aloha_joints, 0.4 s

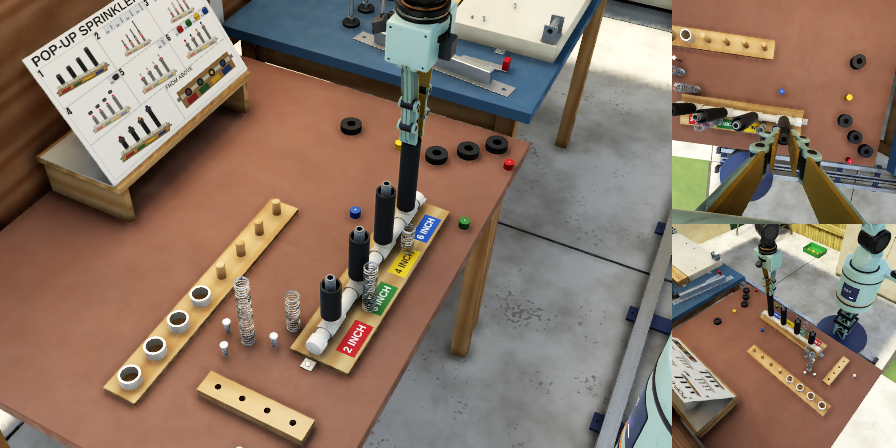R joints 22 31 113 0 37 -22, 668 -255 250, 0 0 -100, 0 -100 0, 18. Torso joints 165. Camera 252 834 1109, 34 -64 -69, -88 -47 0
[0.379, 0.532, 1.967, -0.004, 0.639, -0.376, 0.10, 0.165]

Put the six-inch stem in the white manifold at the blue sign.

[0.378, 0.532, 1.968, -0.007, 0.636, -0.373, 0.22, 0.165]
